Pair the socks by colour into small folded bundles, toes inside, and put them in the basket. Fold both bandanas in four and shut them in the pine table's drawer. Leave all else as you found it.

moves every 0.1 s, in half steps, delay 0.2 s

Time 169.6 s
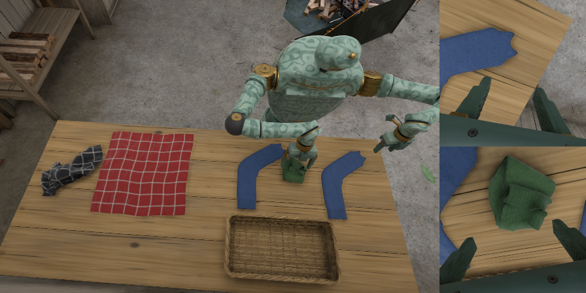C561 R589759366496596472600502494108e519709391 L686748382500600500599500511060e745705423

R504518501490514498500
R502520500494506501500
R502524498
R502528500498502500500
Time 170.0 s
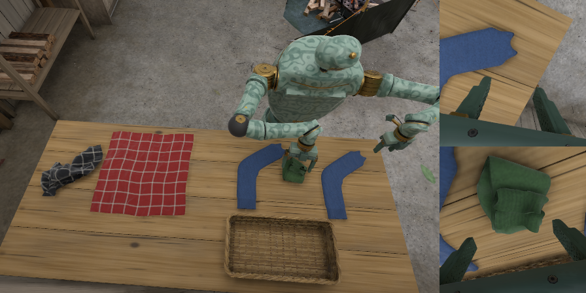C561 R591764366492593463598500479108e523710389 L686748382500600500599500511060e745704423

R502528500498502500500
R502530498496502501500
R502532498
R500534500498502500500
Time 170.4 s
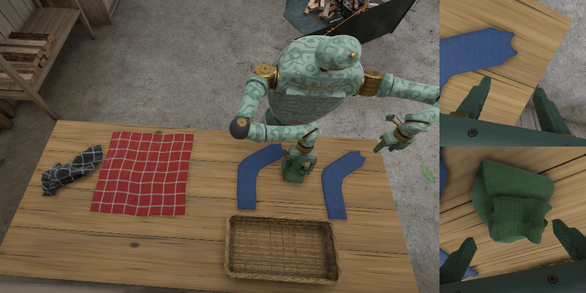C561 R591769365491592462598500478108e524713389 L686748382500600500599500511060e745704423

R500534500496502499500
R498534498e502536500
R500520498e502528500
R500508500
